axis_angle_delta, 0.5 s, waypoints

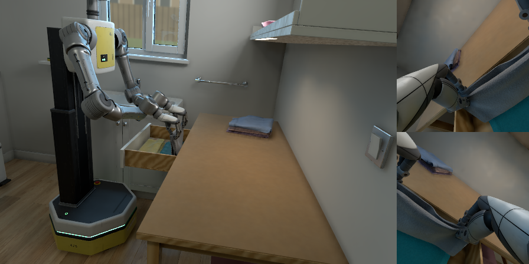R 569 -90 831, 26 3 -97, 97 2 26, 2, tips 16 35 135, 25 53 135, 5 54 135, -11 52 132. L 566 115 830, 22 27 -94, -97 -9 -25, 2, tips 16 -36 135, 26 -53 135, 9 -54 136, -12 -52 132. Base. Camera 862 -1487 1363, -11 94 -33, 99 15 8

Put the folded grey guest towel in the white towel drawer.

right position: -1.9 0.0 -4.2; rotation: -0.02 1.00 -0.01 7.0; gripper: 0.0; thumb: 0.5 3.9 -1.8; index: -0.5 -2.0 -1.0; middle: 0.1 -1.1 -0.5; ring: 0.0 0.1 0.0
left position: -1.8 0.0 -4.2; rotation: 0.02 1.00 0.01 6.6; gripper: 0.0; thumb: 0.5 -4.0 -1.8; index: -0.6 2.0 -1.0; middle: -0.3 1.2 -0.6; ring: 0.0 0.0 0.0
base: 0.0 0.0 0.0
